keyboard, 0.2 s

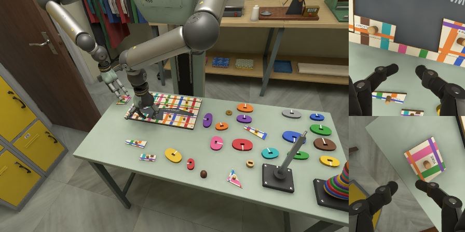R -406 639 858, 0 100 0, 72 0 -69, 27, tips 0 -23 145, 23 102 129, 0 21 147, -23 102 129. L -187 637 637, 0 100 0, 99 0 -14, 26, tips 0 23 145, 23 -99 133, 0 -21 147, -23 -101 131. Base. Camera 1478, -7 71 70, 100 10 0

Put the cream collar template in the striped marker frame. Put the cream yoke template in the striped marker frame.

R> d13 f2 s4 x1 L> d2 f1 s56 q12 index 0 1 2
